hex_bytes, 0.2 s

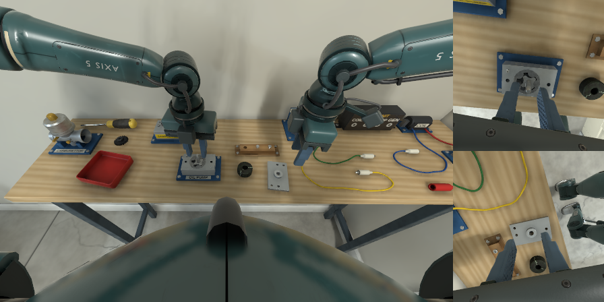R 171 326 268, 0 100 0, -14 0 -99, 38. L -79 359 299, 1 100 0, 99 -1 -12, 28. Base. Head 0 50. Camera 1336, 0 77 64, 100 0 0

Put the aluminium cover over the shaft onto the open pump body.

800800800800800800A6D8047FF789800800800BED800800800800800
